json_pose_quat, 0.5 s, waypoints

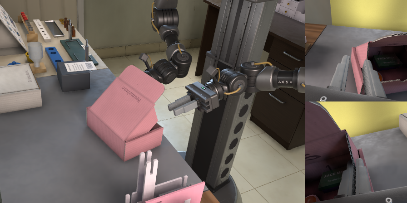R 399 -88 102, 99 -4 -16, -4 -100 -5, 2. L 354 139 150, 94 -21 -28, -26 -96 -14, 24. Base. Camera 960 670 668, -59 -61 -53, -76 64 10
{"right": {"position": [0.399, -0.088, 0.102], "rotation": [0.006, -0.761, 0.034, -0.648], "gripper": 0.002}, "left": {"position": [0.354, 0.139, 0.150], "rotation": [0.025, 0.787, -0.146, 0.598], "gripper": 0.024}, "base": [0.000, 0.000, 0.000]}

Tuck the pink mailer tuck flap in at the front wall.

{"right": {"position": [0.399, -0.089, 0.103], "rotation": [0.006, -0.762, 0.037, -0.646], "gripper": 0.000}, "left": {"position": [0.357, 0.149, 0.192], "rotation": [0.044, 0.785, -0.335, 0.520], "gripper": 0.062}}
